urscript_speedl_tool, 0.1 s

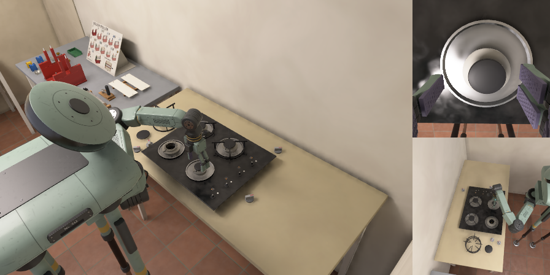R -123 1049 1016, -1 100 0, 70 1 -72, 86. Base. Camera 1972, -5 66 75, 100 8 0

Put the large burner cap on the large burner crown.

speedl(in_tool([0.000, -0.163, -0.025, 0.00, 0.00, 0.00]), a=5)
rq_move(70)
set_base([0.000, 0.000, 0.00])
